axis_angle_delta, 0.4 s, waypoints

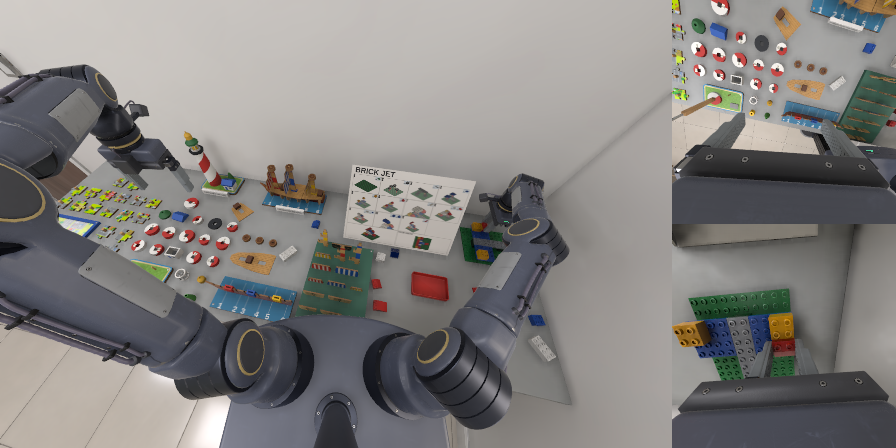R 581 -571 60, 1 0 -100, 99 -12 1, 31. L 416 454 398, 0 0 -100, 0 -100 0, 110. Base. Camera 45 4 806, 56 3 -83, 6 -100 0

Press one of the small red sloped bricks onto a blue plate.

right position: -0.1 0.1 -0.9; rotation: -0.78 0.62 0.01 0.7; gripper: 0.0
left position: 0.0 0.0 0.0; rotation: -0.29 -0.96 -0.02 0.1
base: 0.0 0.0 0.0
